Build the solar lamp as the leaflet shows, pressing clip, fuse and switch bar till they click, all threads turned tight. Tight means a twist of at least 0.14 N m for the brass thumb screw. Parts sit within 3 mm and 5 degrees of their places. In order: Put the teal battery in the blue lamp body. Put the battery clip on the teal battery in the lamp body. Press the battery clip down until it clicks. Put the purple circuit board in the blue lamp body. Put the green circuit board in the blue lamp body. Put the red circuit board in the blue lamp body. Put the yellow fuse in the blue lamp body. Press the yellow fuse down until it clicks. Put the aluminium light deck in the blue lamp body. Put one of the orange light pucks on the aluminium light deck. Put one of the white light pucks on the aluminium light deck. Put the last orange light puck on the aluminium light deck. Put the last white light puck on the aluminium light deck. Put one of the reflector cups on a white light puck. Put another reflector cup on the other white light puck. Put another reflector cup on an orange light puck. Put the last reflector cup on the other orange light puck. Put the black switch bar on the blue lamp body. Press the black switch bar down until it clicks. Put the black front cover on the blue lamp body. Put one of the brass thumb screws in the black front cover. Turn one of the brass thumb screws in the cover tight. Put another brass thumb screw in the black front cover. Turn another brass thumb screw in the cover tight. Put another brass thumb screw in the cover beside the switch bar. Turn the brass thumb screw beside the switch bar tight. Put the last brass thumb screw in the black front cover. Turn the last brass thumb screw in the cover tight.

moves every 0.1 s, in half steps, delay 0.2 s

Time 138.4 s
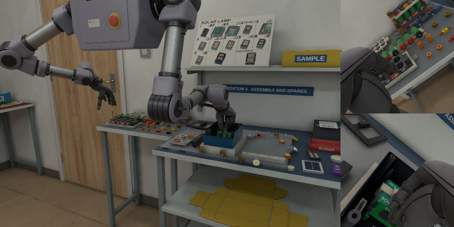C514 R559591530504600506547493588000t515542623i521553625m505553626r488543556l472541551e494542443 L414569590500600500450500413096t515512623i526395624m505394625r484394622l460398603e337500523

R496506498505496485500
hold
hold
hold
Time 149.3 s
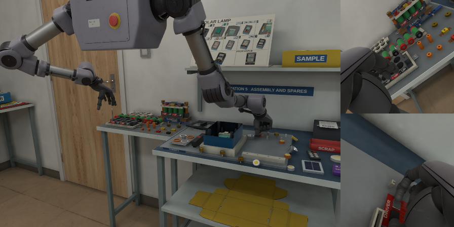C514 R614610563500600500562500578016t515523608i523566610m505544574r489540566l473538560e543538490 L414569590500600500450500413096t515512623i526395624m505394625r484394622l460398603e337500523

Rt500504499m500500497r500500497l500500498
Ri500495499m500500497r500500497l500500498
Rm500500497r500500497l500500498
Rm500500497r500501498l500501498
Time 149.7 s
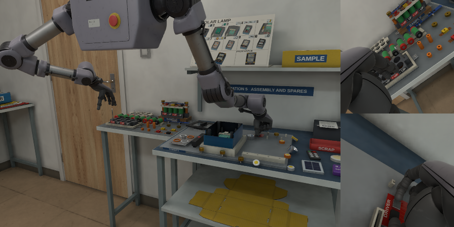C514 R614609563500600500562500578015t516525608i523566610m505544570r489540562l473538556e543538490 L414569590500600500450500413096t515512623i526395624m505394625r484394622l460398603e337500523

R501498498500502500500
R502482492500506500500
R501464485500514500500m500500499r500501499l500501499
R500468473500524500500
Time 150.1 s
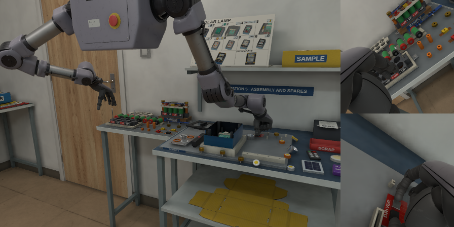C514 R614609562500600500563500578015t515525608i523566610m505544566r488541559l473539554e543538489 L414569590500600500450500413096t515512623i526395624m505394625r484394622l460398603e337500523

R500482464500534500500t501504499i500494498m500501498r500501498l500501498
R500492460500538500500
R500494460500540500500m500501498r500501498l500501498
R500498458501540498500
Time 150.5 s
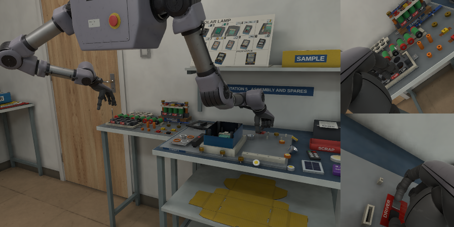C514 R614604556500600500576500565015t515525608i523566610m505545565r488542558l472540552e539541483 L414569590500600500450500413096t515512623i526395624m505394625r484394622l460398603e337500523

R500500458501540498500
R499502457498538499500
R498500459498540499500
R498502459500540500500
